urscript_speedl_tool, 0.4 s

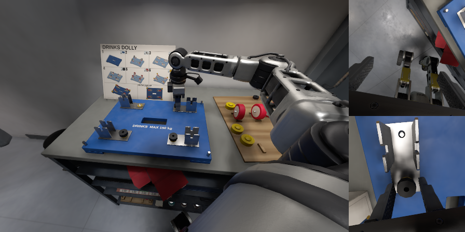R 15 335 455, 0 100 0, 5 0 -100, 41. L -327 148 80, 0 100 0, 83 0 56, 110. Base. Head -34 42. Camera 1257, 0 67 74, 100 0 0

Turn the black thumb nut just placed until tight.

speedl(in_tool([0.001, 0.000, 0.000, 0.00, 0.00, -1.03]), a=5) # right
rq_move(161) # right
speedl(in_tool([0.000, 0.000, 0.000, 0.00, 0.00, 0.00]), a=5) # left
rq_move(0) # left
set_base([0.000, 0.000, 0.000])
set_head([0.00, 0.00])
